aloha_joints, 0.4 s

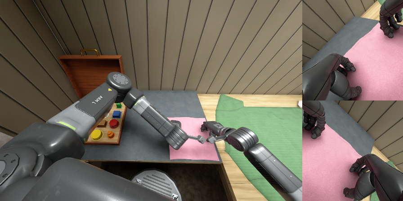R joints 21 48 -40 115 36 -60 24, 416 -192 835, 0 2 -100, 91 42 1, 49, tips 15 12 125, 21 71 126, 4 81 126, -12 72 121, -27 74 109. L joints 79 8 -117 110 34 -87 124, 366 -23 835, 1 -2 -100, -99 -12 -1, 47, tips 15 -15 124, 21 -71 125, 4 -82 125, -12 -72 122, -28 -77 109. Torso joints 343. Base. Head 18 48. Camera 70 23 1432, 63 21 -75, 31 -95 0
[1.374, 0.146, -2.038, 1.921, 0.590, -1.512, 2.164, 0.49, 0.015, -0.015, 0.124, 0.021, -0.071, 0.125, 0.004, -0.082, 0.125, -0.012, -0.072, 0.122, -0.028, -0.077, 0.109, 0.359, 0.843, -0.707, 2.014, 0.627, -1.043, 0.416, 0.51, 0.015, 0.012, 0.125, 0.021, 0.071, 0.126, 0.004, 0.081, 0.126, -0.012, 0.072, 0.121, -0.027, 0.074, 0.109, 0.343, 0.000, 0.000, 0.000, 0.316, 0.839]

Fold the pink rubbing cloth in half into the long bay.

[1.370, 0.146, -2.041, 1.917, 0.586, -1.507, 2.165, 0.29, 0.015, -0.020, 0.124, 0.021, -0.063, 0.125, 0.005, -0.081, 0.125, -0.012, -0.062, 0.122, -0.028, -0.067, 0.109, 0.354, 0.842, -0.709, 2.009, 0.626, -1.037, 0.415, 0.45, 0.015, 0.013, 0.125, 0.021, 0.061, 0.126, 0.004, 0.080, 0.126, -0.012, 0.065, 0.121, -0.028, 0.065, 0.109, 0.342, 0.000, 0.000, 0.000, 0.316, 0.839]
